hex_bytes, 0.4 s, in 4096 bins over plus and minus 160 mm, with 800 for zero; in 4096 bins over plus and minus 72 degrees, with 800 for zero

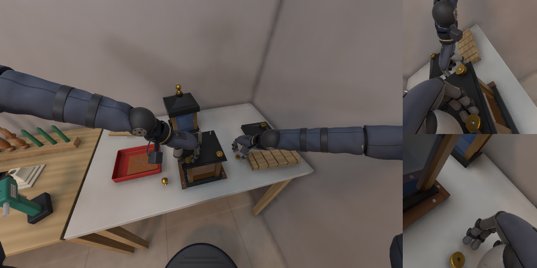R 189 549 416, 0 100 0, -45 0 89, 37, tips 15 21 124, 24 73 126, 6 73 125, -10 40 66, -22 39 60. L -49 413 285, -1 100 1, -94 0 -33, 18, tips 13 -30 124, 23 -63 125, 6 -61 124, -10 -43 56, -22 -42 51. Base. Head 0 45. Camera 590, 0 70 71, 100 0 0

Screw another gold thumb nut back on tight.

8008008008008008009D2800800800800800800800800800800800800800800800802804801808801B0CF9980084381A80A7D080B7FF7D680D8008008007F87F67EF800800800800800
